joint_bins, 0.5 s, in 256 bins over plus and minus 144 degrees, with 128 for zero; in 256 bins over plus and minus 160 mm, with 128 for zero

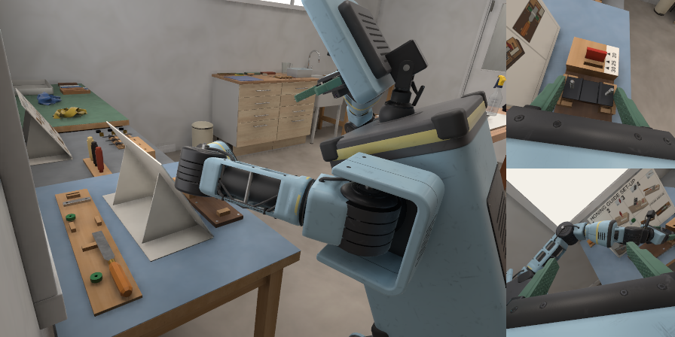R joints 103 38 -24 136 -91 78 52, 368 -72 418, 40 84 -37, 78 -52 -34, 110. L joints 117 13 -110 77 -138 46 78, 710 17 59, 74 -20 -64, -25 -97 0, 79. Torso joints 407. Base. Camera -69 732 567, 56 -73 -39, -78 -63 7

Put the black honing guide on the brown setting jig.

128 128 128 128 128 128 128 255 128 127 127 127 128 127 129 160 128 128 128 128
